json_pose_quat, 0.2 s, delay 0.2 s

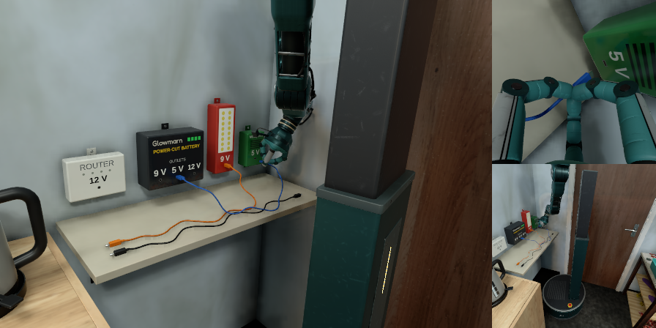R 349 -378 86, 51 -16 -85, 22 -93 30, 0, tips 0 -10 138, 4 2 136, -9 5 137. Base. Camera -286 631 433, 56 -78 -29, -80 -59 5
{"arm": {"position": [0.349, -0.378, 0.086], "rotation": [0.121, 0.949, 0.149, 0.249], "gripper": 0.000, "thumb": [0.000, -0.010, 0.138], "index": [0.004, 0.002, 0.136], "middle": [-0.009, 0.005, 0.137]}, "base": [0.000, 0.000, 0.000]}

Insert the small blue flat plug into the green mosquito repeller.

{"arm": {"position": [0.362, -0.381, 0.091], "rotation": [0.125, 0.949, 0.157, 0.244], "gripper": 0.004, "thumb": [0.000, 0.005, 0.126], "index": [-0.012, -0.007, 0.121], "middle": [0.010, -0.006, 0.120]}}
